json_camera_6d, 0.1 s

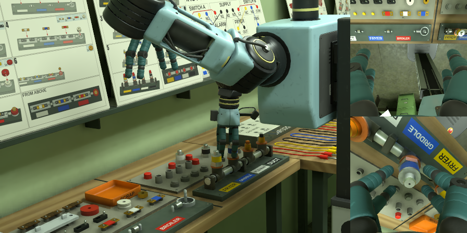R 154 102 1750, -3 97 23, 2 23 -97, 43, tips 19 -30 131, 19 30 131, -19 29 131, -19 -30 131. L -56 -116 1415, 6 97 23, 60 -22 77, 112, tips 19 66 131, 19 -66 131, -19 -66 131, -19 66 131. Base. Camera 597, -5 -97 -23
{"right": {"position": [0.154, 0.102, 1.750], "rotation": [0.999, 0.024, 0.027, 0.021, 0.229, -0.973], "gripper": 0.043, "thumb": [0.019, -0.030, 0.131], "index": [0.019, 0.030, 0.131], "middle": [-0.019, 0.029, 0.131], "ring": [-0.019, -0.030, 0.131]}, "left": {"position": [-0.056, -0.116, 1.415], "rotation": [-0.796, -0.095, 0.598, 0.603, -0.215, 0.768], "gripper": 0.112, "thumb": [0.019, 0.066, 0.131], "index": [0.019, -0.066, 0.131], "middle": [-0.019, -0.066, 0.131], "ring": [-0.019, 0.066, 0.131]}, "base": [0.000, 0.000, 0.000]}

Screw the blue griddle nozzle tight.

{"right": {"position": [0.157, 0.105, 1.741], "rotation": [0.818, -0.094, 0.568, 0.576, 0.158, -0.802], "gripper": 0.043, "thumb": [0.019, -0.030, 0.131], "index": [0.019, 0.029, 0.131], "middle": [-0.019, 0.030, 0.131], "ring": [-0.019, -0.030, 0.131]}, "left": {"position": [-0.056, -0.116, 1.415], "rotation": [-0.796, -0.096, 0.598, 0.603, -0.215, 0.768], "gripper": 0.112, "thumb": [0.019, 0.066, 0.131], "index": [0.019, -0.066, 0.131], "middle": [-0.019, -0.066, 0.131], "ring": [-0.019, 0.066, 0.131]}, "base": [0.000, 0.000, 0.000]}
